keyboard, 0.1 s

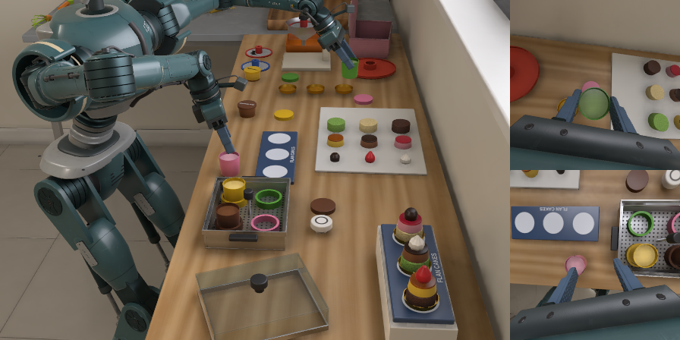R -93 716 1358, 30 95 5, 16 0 -99, 65. L 264 707 1833, 57 81 -14, -24 0 -97, 51. Base. Camera 838, -2 51 86, 100 4 0

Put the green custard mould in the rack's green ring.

R> a2 f3 w15 j1 L> a13 r3 s10 x5
